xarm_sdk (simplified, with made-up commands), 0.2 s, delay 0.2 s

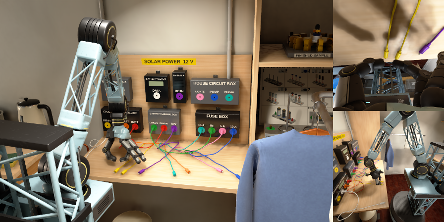R 477 32 54, -32 -6 -95, 1 -100 6, 18, tips 0 -22 158, 30 124 157, 0 20 161, -30 124 157. Base. Camera -755 -720 836, 87 34 -35, 35 -94 -5
arm.set_servo_cartesian([476.8, 31.6, 54.0, 176.2, 18.5, -0.6])
arm.set_gripper_position(103)
arm.move_thumb(0.0, -21.8, 157.7)
arm.move_index(30.3, 124.4, 156.8)
arm.move_middle(0.0, 19.9, 160.5)
arm.move_ring(-30.3, 124.3, 156.8)
base.move(0.0, 0.0, 0.0)

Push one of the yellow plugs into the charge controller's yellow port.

arm.set_servo_cartesian([478.1, 33.2, 50.2, 176.1, 17.0, -0.6])
arm.move_thumb(0.0, -21.4, 157.8)
arm.move_index(30.3, 124.8, 156.4)
arm.move_middle(0.0, 19.8, 160.6)
arm.move_ring(-30.3, 124.3, 156.7)
